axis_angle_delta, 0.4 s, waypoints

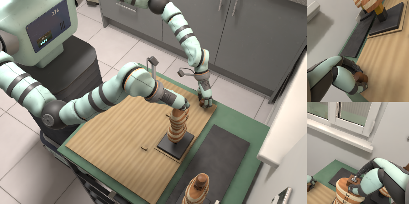R 657 -1 284, 2 47 -88, 100 -1 2, 12, tips 13 22 104, 13 55 105, 5 38 53. L 659 222 28, 0 0 -100, -87 49 0, 22, tips 13 -23 104, 20 -57 105, 5 -57 105. Base. Camera 856 -448 983, -32 48 -82, 83 55 -1

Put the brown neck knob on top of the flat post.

right position: 0.0 0.1 0.1; gripper: 1.8; thumb: 0.0 -0.4 0.0; index: 0.0 0.5 0.0; middle: 0.0 -0.1 0.5
left position: 0.0 -0.1 0.1; rotation: -0.44 0.44 -0.78 0.6; gripper: 0.4; thumb: 0.1 -1.6 -0.5; index: -0.1 0.9 -0.2; middle: 0.0 0.8 -0.3
base: 0.0 -0.1 0.0
